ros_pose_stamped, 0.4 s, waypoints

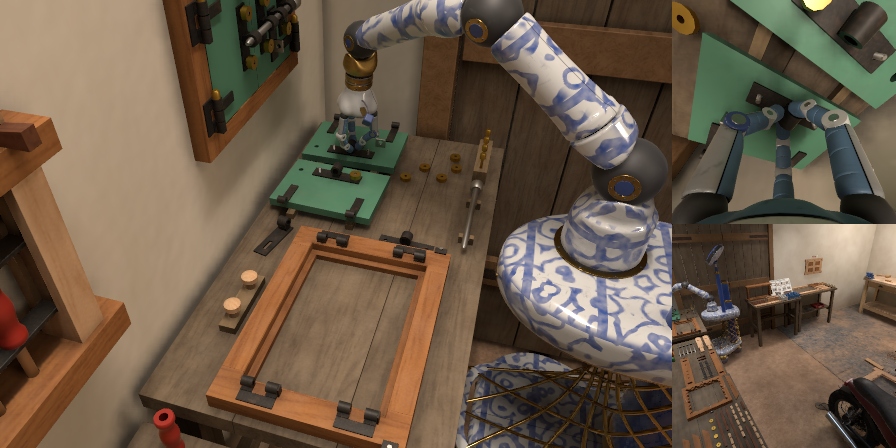R 590 -216 858, 5 0 -100, 100 0 5, 10, tips 0 -8 146, 13 7 147, -14 7 147. Base. Camera 275 882 1557, 24 -73 -64, -95 -30 -1
pose: {position: {x: 0.5896, y: -0.2155, z: 0.8581}, orientation: {x: 0.707, y: 0.707, z: 0.018, w: 0.020}}
gripper: {position: 0.0096}
thumb: {thumb_x: 0.0000, thumb_y: -0.0082, thumb_z: 0.1459}
index: {index_x: 0.0135, index_y: 0.0066, index_z: 0.1469}
middle: {middle_x: -0.0136, middle_y: 0.0066, middle_z: 0.1468}
base: {forward: 0.0000, left: 0.0000, turn_left: 0.000}

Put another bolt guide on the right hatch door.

pose: {position: {x: 0.5896, y: -0.2154, z: 0.8582}, orientation: {x: 0.707, y: 0.707, z: 0.018, w: 0.020}}
gripper: {position: 0.0176}
thumb: {thumb_x: 0.0000, thumb_y: -0.0130, thumb_z: 0.1464}
index: {index_x: 0.0168, index_y: 0.0083, index_z: 0.1472}
middle: {middle_x: -0.0176, middle_y: 0.0085, middle_z: 0.1471}
base: {forward: -0.0001, left: 0.0000, turn_left: 0.000}
